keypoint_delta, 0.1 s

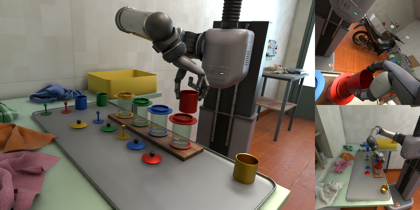R 98 149 574, 1 100 0, 100 0 4, 45, tips 12 9 104, 20 66 105, 6 67 105, -8 35 48. Base. Camera 327, 2 30 95, 100 -6 0

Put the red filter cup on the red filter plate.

R489511507515500502486500501t501517498i499493499m500490498r500501499 B500500500
